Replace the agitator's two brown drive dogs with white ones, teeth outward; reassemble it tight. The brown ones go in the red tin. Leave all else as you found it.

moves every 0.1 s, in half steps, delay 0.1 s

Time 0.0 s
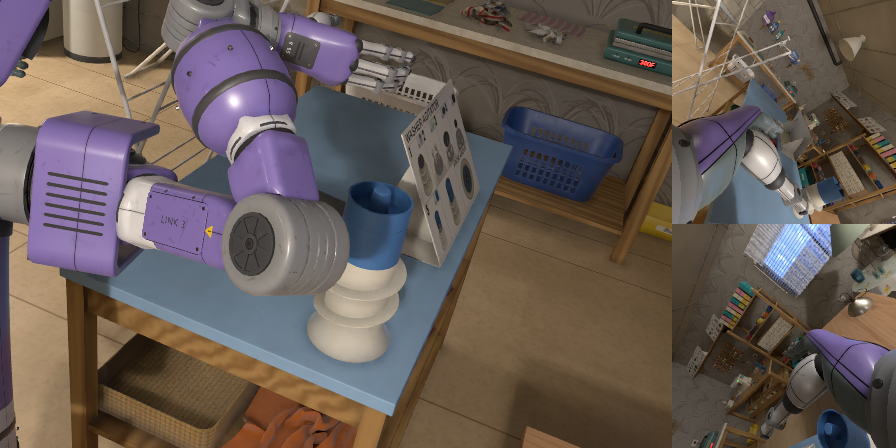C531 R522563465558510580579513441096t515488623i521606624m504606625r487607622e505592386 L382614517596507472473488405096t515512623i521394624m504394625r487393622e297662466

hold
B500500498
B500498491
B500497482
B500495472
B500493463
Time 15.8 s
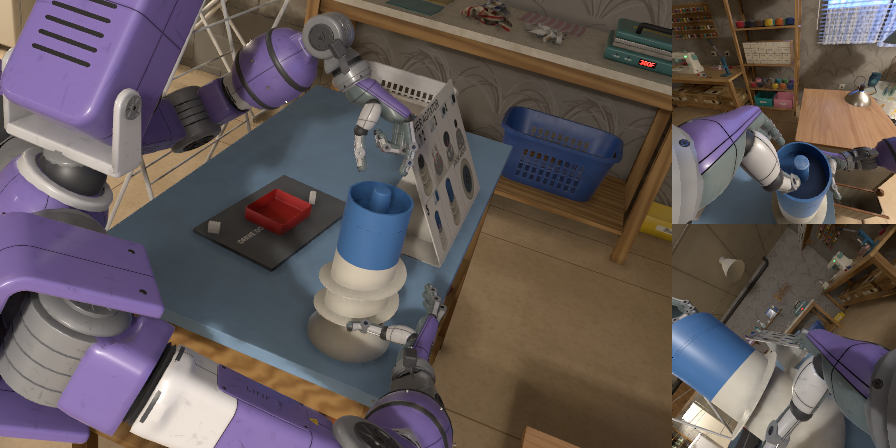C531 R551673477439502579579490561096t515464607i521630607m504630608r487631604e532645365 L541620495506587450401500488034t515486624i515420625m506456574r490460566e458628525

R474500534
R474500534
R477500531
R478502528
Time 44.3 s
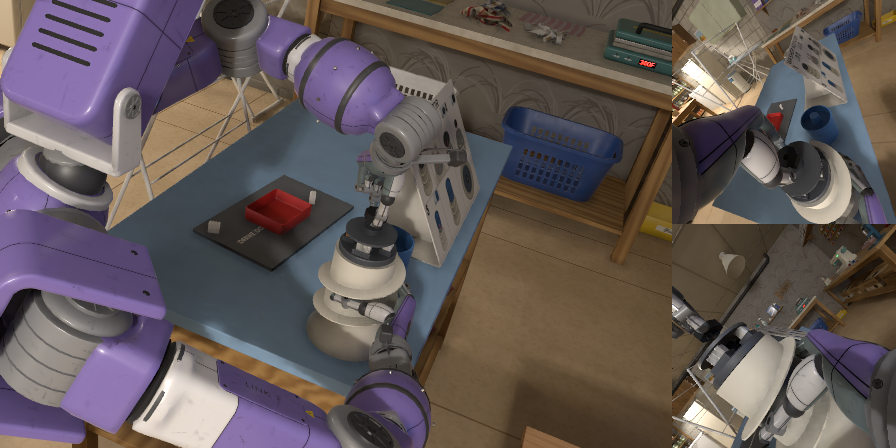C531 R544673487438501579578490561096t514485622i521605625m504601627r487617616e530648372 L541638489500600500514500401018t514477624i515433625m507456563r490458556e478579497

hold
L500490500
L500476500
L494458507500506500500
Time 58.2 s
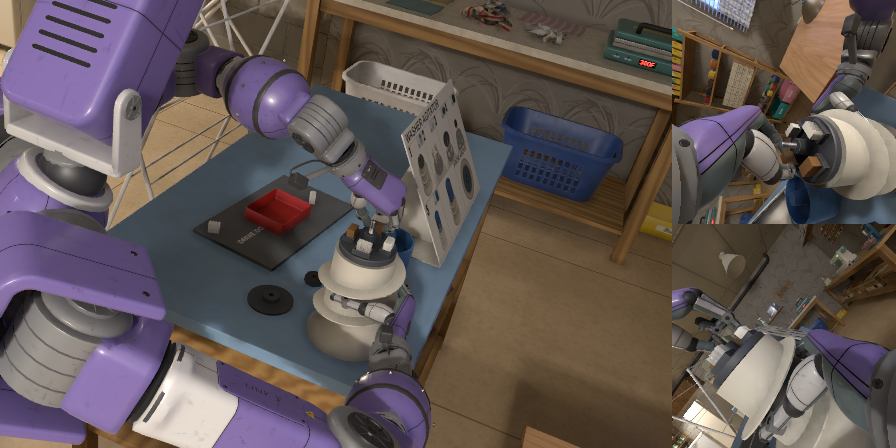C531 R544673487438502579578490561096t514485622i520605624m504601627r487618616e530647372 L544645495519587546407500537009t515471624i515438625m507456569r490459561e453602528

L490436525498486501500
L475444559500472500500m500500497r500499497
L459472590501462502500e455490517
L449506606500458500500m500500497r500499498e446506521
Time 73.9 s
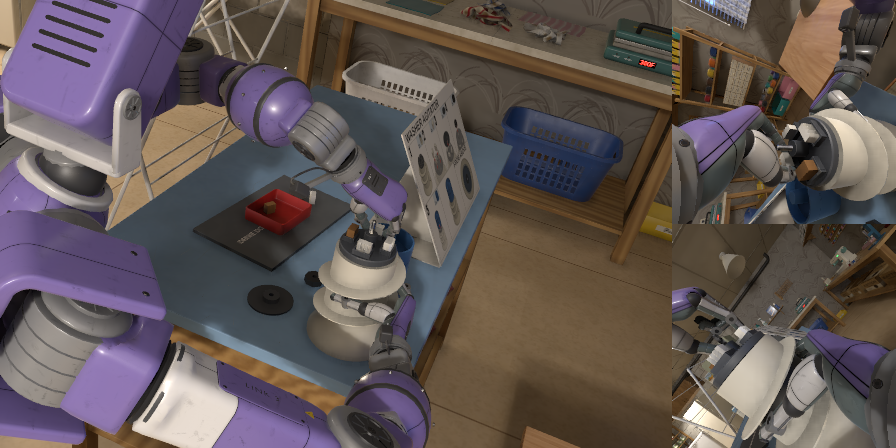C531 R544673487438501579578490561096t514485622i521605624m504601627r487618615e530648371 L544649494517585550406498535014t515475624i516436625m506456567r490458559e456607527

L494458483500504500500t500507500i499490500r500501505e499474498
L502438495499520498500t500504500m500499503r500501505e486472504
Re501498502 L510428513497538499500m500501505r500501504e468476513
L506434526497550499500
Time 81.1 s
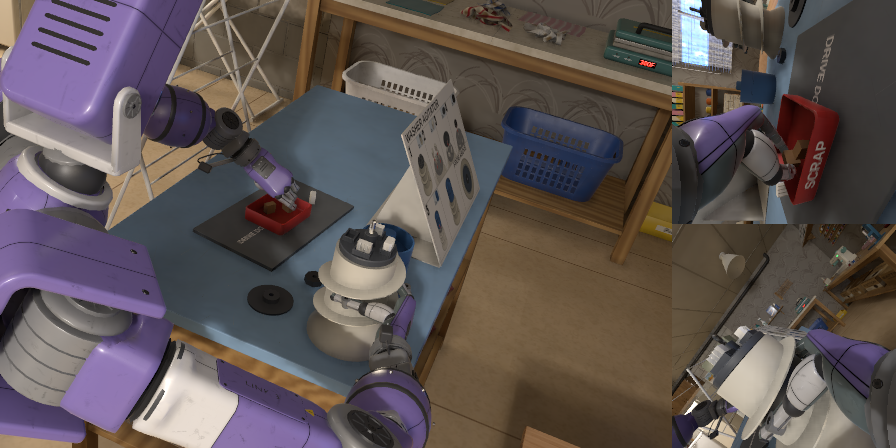C531 R544673487439502579578490561096t514485622i521605624m504601627r487617615e530647372 L507693579549574546431500572010t515472624i516438625m507455562r489457556e415630534

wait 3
Lt501494499i501506499
Lt500499500i500501500
Lt500501500i500499500
Lt500502500i500499500
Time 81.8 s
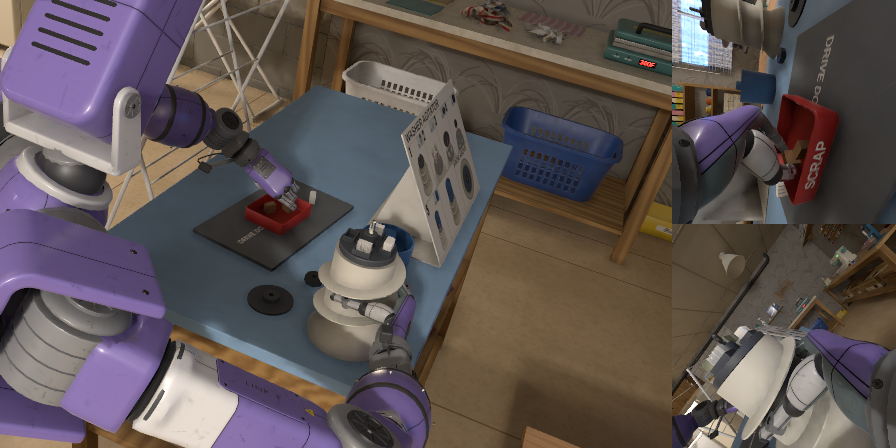C531 R544673487439501579578490561096t514485622i521605624m504601627r487617615e530647372 L507693579549574546431500572011t515472624i516437626m507455562r489457556e415630534

Lt500502500i500498500
L497496499t500503500i500497500
L488482488t500504500i500494500m500501504r500501504
L477464480497496499500t500503500i499495499m500501506r501502506
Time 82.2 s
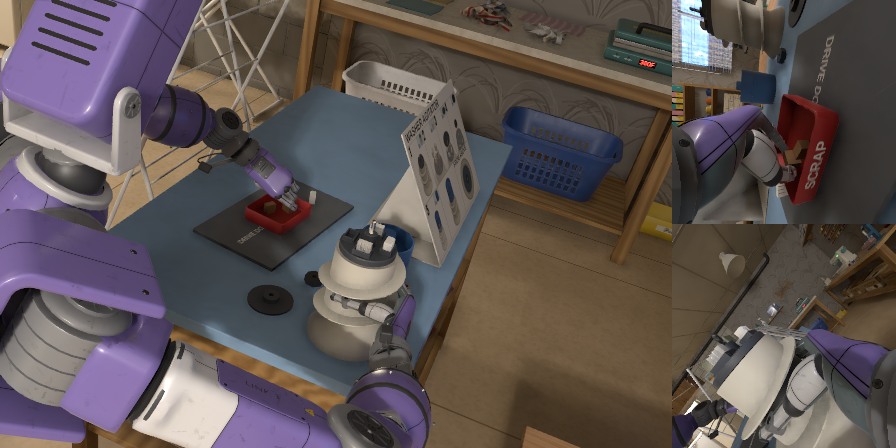C531 R544673487438501579578490561096t515485622i521605624m504601627r487617615e530647372 L507693579549574546431500572014t515474624i516435626m507455562r489457556e415630534

L482454484487480500500t500501500m500500506r501503507
L491450495475464499500m500500506r500501505
L503456507469454499500i500499500m499500506r500500504
L509464518468450498500m499500502
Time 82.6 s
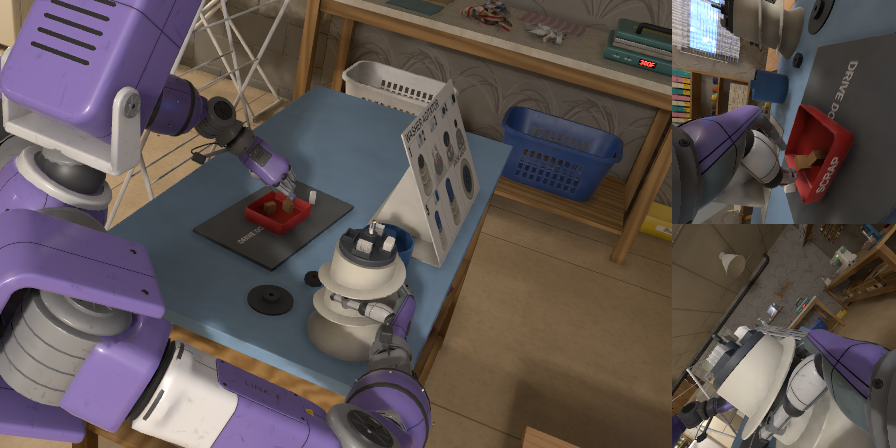C531 R544673487438501579578490561096t515485622i521605624m504601627r487617615e530647372 L503683577541579546419508559019t515477624i515430625m507456570r490460564e406622534

L514472524464448495500m500500502r500500502
L517478525463448493500m500500502e512486503
L517484525465448492500m500500502
L517486527464448490500
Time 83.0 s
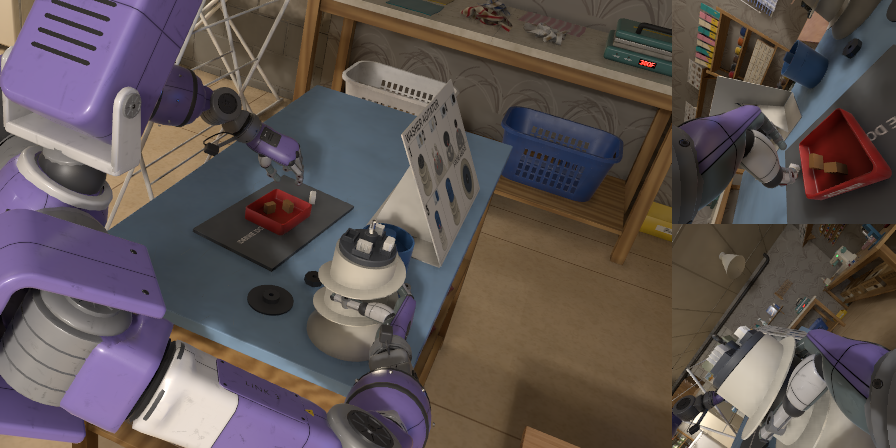C531 R544673487439501579578490561096t515485622i521605624m504601627r487617615e530647372 L506678581529588538405522522019t515477624i515429625m506457574r490460566e409620535

L515492526464448489500
L517494525464448489500
L517498525463448487500
L515500526464448486500
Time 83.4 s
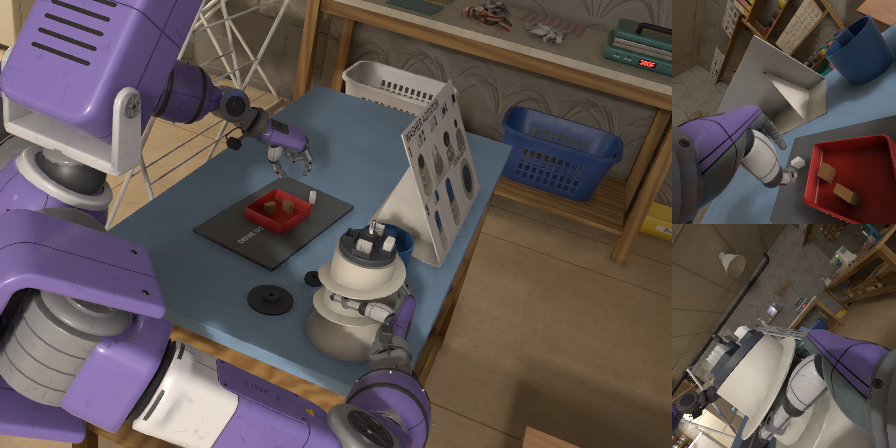C531 R544673487439502579578490561096t514485622i521605624m504601627r487617615e530647372 L508677586525593526405529486019t515477624i515429625m506457574r490460566e412620535

L512502525466450485500
L512502525466450485500
L511504523466448485500
L511504523468446484500
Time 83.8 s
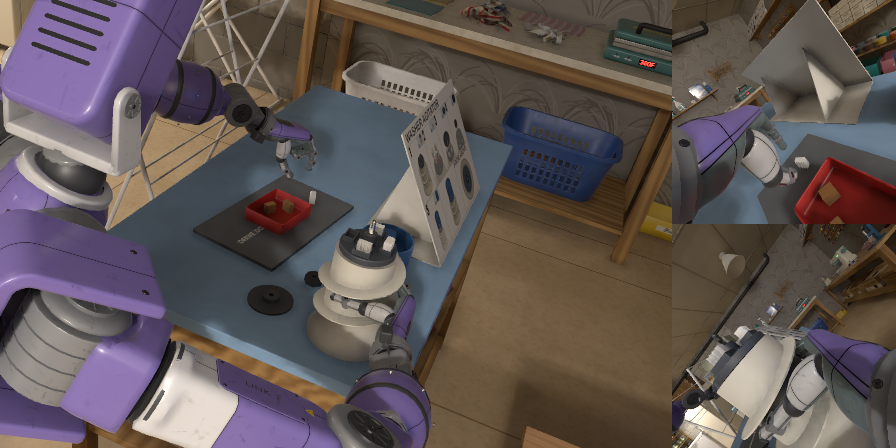C531 R544673487439502579578490561096t515485622i521605624m504601627r487617615e530647372 L511677590528595511421529446019t515477624i515429625m506457574r490460566e416620535

L508506521470446483500
L507510519471444485500
L505514515471444485500
L506516513472446482500e524504500
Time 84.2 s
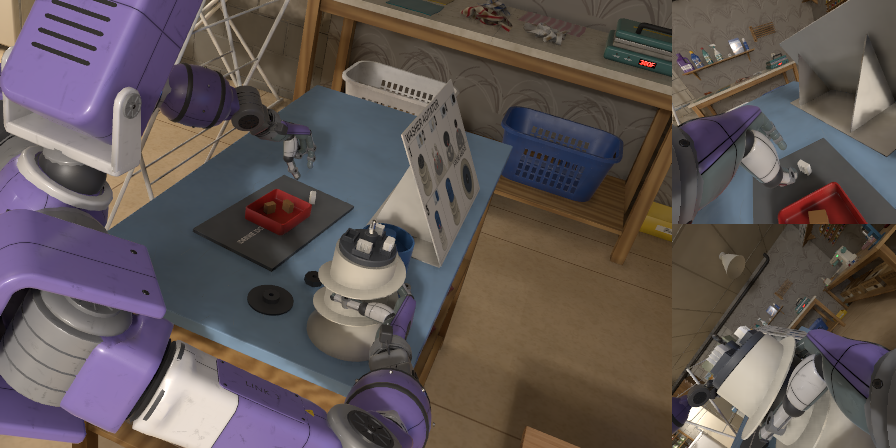C531 R544673487439502579578490561096t515485622i521605624m504601627r487617615e530647372 L513679594537593502455520413019t515477624i515429625m506457574r490460566e422622535

L504520509472446482500
L504522505475450485500
L500524500480460490500
L502516499485472492500
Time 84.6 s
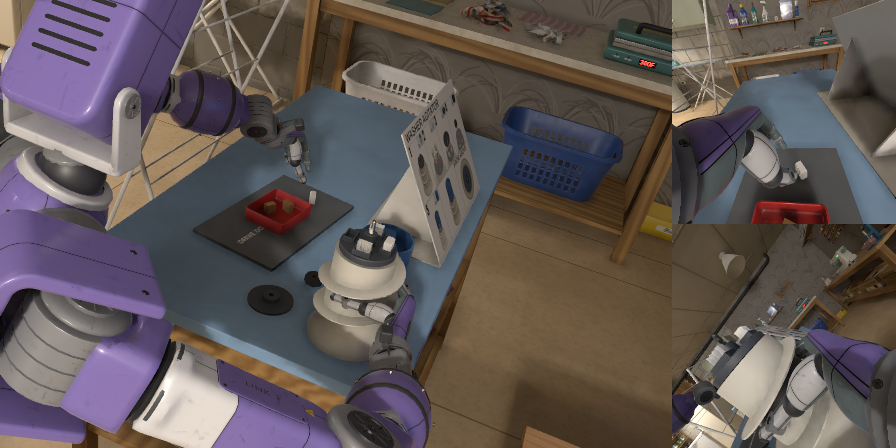C531 R544673487439502579578490561096t515485622i521605624m504601627r487617615e530647372 L515683596547588500491505400019t515477624i515429625m506457574r490460566e426623535

L500510500493486494500
hold
L500500500500498500500
hold
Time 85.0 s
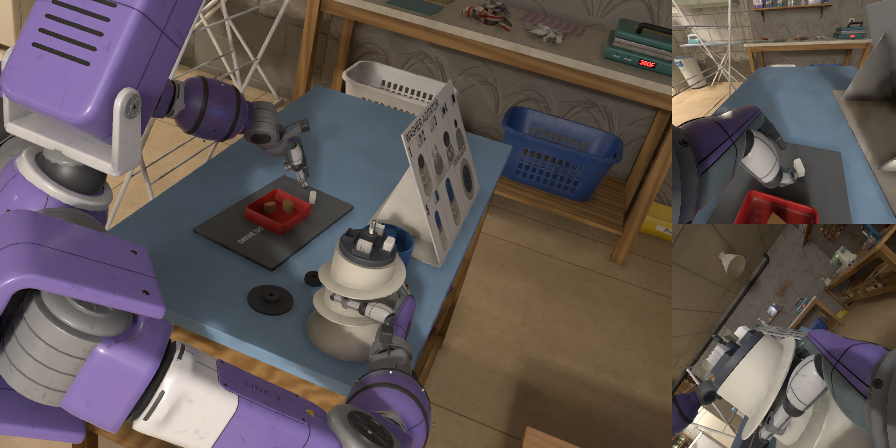C531 R544673487439502579578490561096t515485622i521605624m504601627r487617615e530647372 L515685596550587500501500400019t515477624i515429625m506457574r490460566e427624535

hold
L511516499
L520532499500502500500
Rt498529505r501493503 L522536500
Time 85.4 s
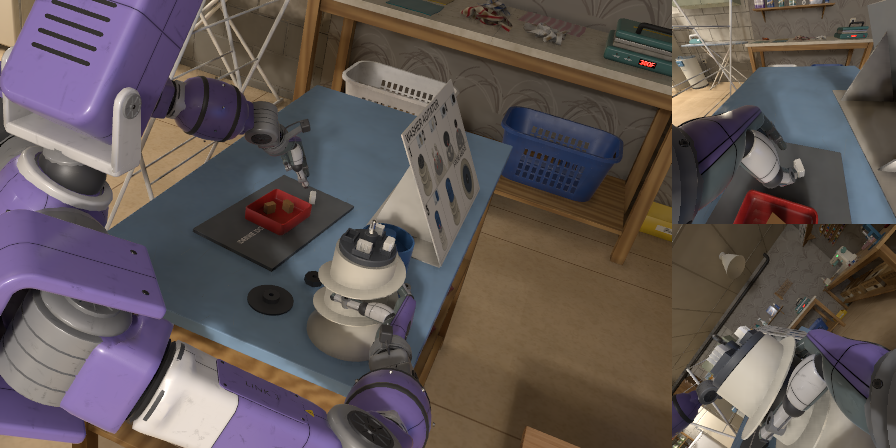C531 R544673487439502579578490561096t514485622i521605624m504601627r487617615e530647372 L516686596550587501501500400019t515477624i515429625m506457574r490460566e430626534

L518530500
L515526499
L512524501
L509514500
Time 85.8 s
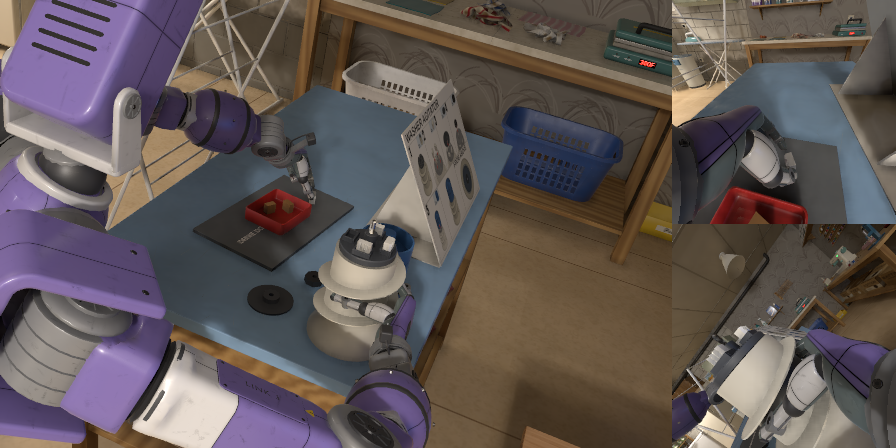C531 R544673487439502579578490561096t514485622i521605624m504601627r487617615e530647372 L519692596550587500500500400019t515477624i515429625m506457574r490460566e434628533

hold
hold
hold
L500502500t500495500i500504500
L500502500500502500500
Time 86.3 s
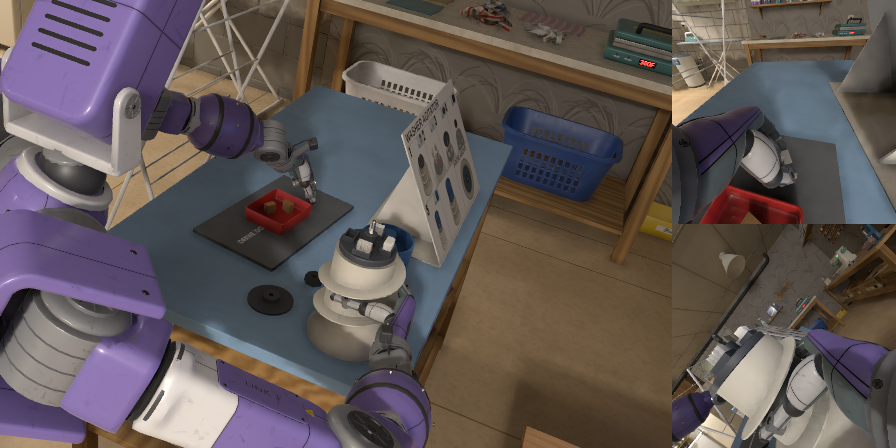C531 R544673487439502579578490561096t514485622i521605624m504601627r487617615e530647372 L520694596550587500501500400019t515477624i515429625m506457574r490460566e436629533

Lt500495500i500504500
L498500501499500498500t500496500i500504500
Lt500496500i500504500
L500500500t500496500i500504500
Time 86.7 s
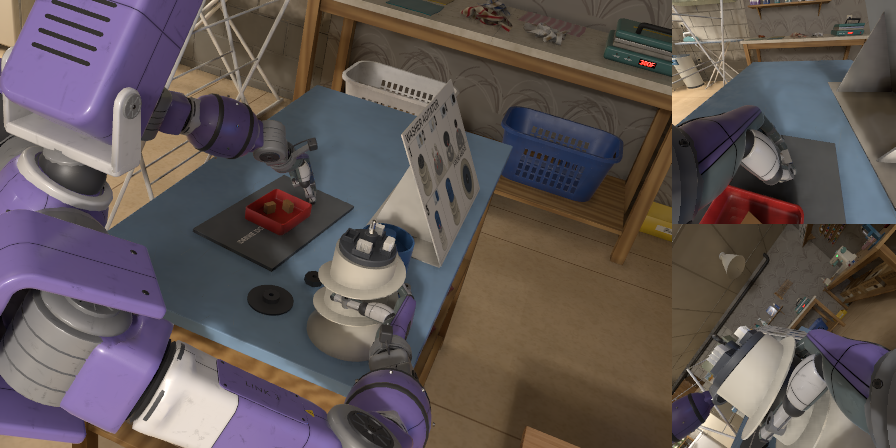C531 R544673487439502579578490561096t514485622i521605624m504601627r487617615e530647372 L520694596550586500500500400011t515471624i515434625m506457574r490460566e435629533

Lt500499499i500502499
Lt500495498i500506498m500500499r500500499
Lt501490497i501510497m500500497r500500497
Lt501489497i501510497
L500494500m500500497r500500497
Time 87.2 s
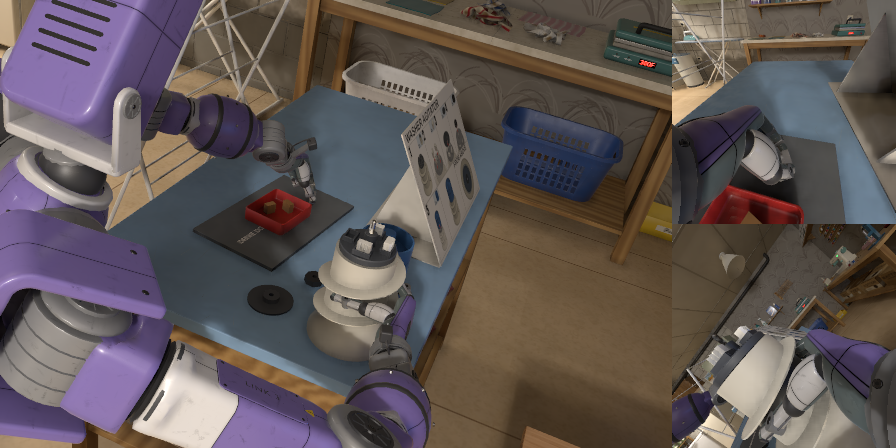C531 R544673487439502579578490561096t514485622i521605624m504601627r487617615e530647372 L520694596551586500500500400009t515470624i515436625m506456573r490460565e435629533

L500472500m500500497r500500497
L502442495m500500497
L502416472500504500500m500500497r500500497e464460513
L506402444500508500500e455452513
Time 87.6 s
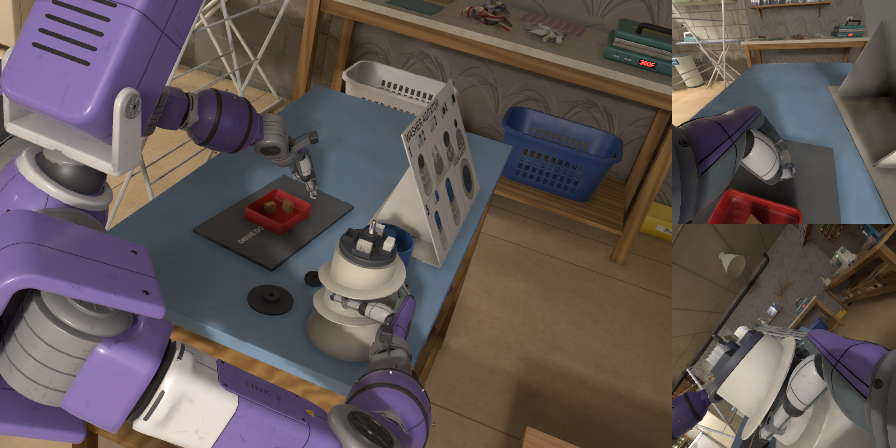C531 R544673487439502579578490561096t514485622i521605624m504601627r487617615e530647371 L521686595551586500500500400008t515469624i515436625m506456569r490460561e431625534

L507404417500510500500m500500497r500499497
L511416402498512501500
L513426392498512501500m500500497r500499498
L514428385498512501500
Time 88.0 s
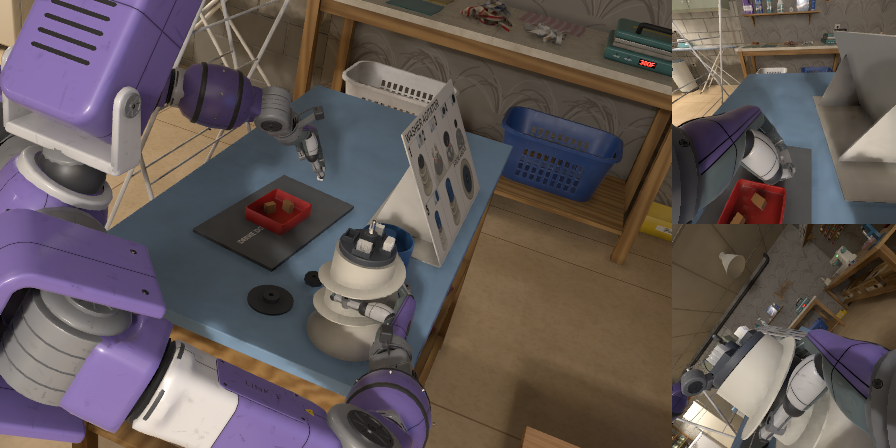C531 R544673487439501579578490561096t514485622i521605624m504601627r487617615e530647372 L523667577551586496493500400008t515469624i515436625m506456565r490459558e423618536

L511434384498512501500m500499498r500499499
L512436381498512501500e498482501
L511438379500512500500e509478500
L513440379500512500500e520478499
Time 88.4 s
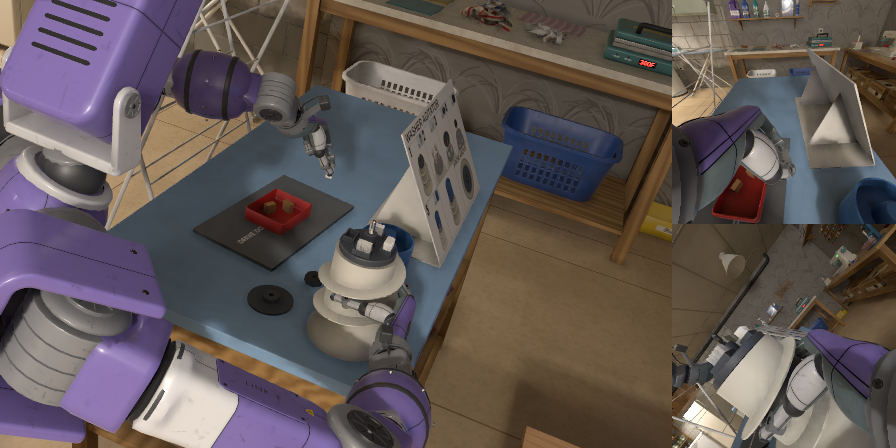C531 R544673487439501579578490561096t515485622i521605624m504601627r487617615e530647372 L525653553550586492485500401009t515469624i515436625m506455563r490458556e422614536

L512444381498512501500
L512444377498512501500
L511446375499512503500
L514448371499512503500e562472490
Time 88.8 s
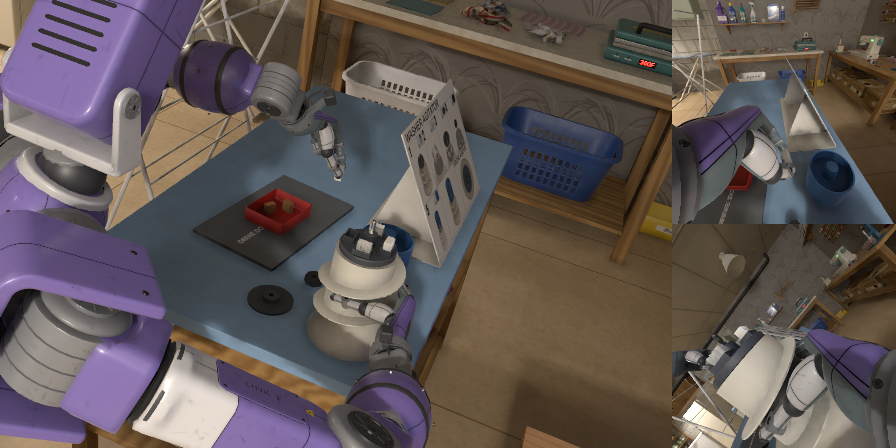C531 R544673487439502579578490561096t514485622i521605624m504601627r487617615e530647371 L528641528550586489477500403009t515469624i515436625m506455563r490458556e429611535

L515458373498512501500e570470484
L517472372498514501500e576474479
L517504383498514501500e572492479
L516530404500512500500e565506478
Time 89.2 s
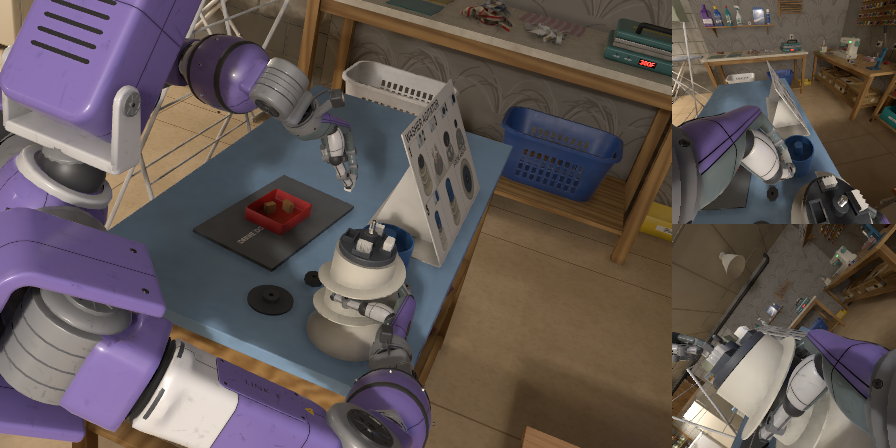C531 R544673487439501579578490561096t514485622i521605624m504601627r487617615e530647372 L531634502548586484469500405009t515469624i515436625m506455563r490458556e444606532

L511550439500508500500e539516488
L504548476
L500536496
L500518500
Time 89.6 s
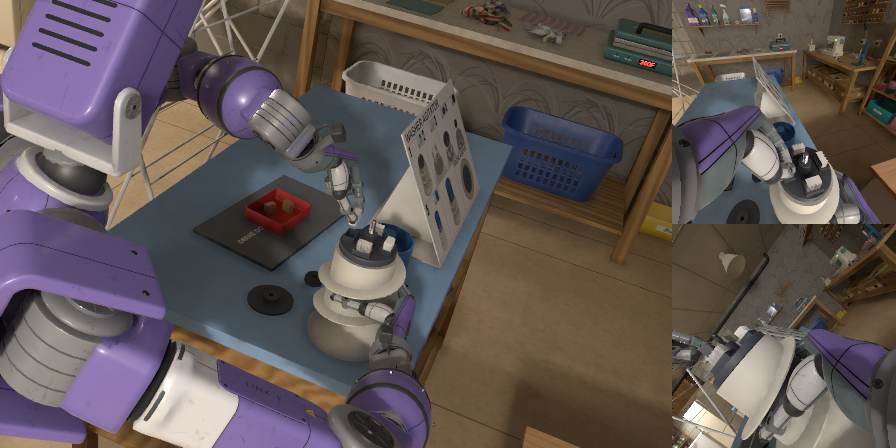C531 R544673487439502579578490561096t514485622i521605624m504601627r488617615e530647372 L533643492547586482465500406009t515469624i515436625m506455563r490458556e449609530

L500508500
hold
hold
Ri500491503r500492503 L500500500
L502502499500502500500
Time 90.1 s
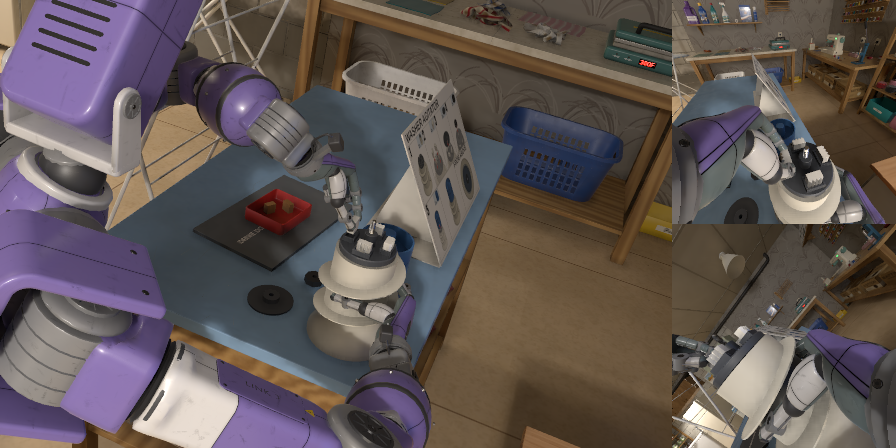C531 R544673487439502579578490561096t514485622i521605624m504601627r487617615e530647372 L533645492547586482465500407009t515469624i515436625m506455563r490458556e449610530

L502502499500504500500
L500506500
L500510500
L500512500
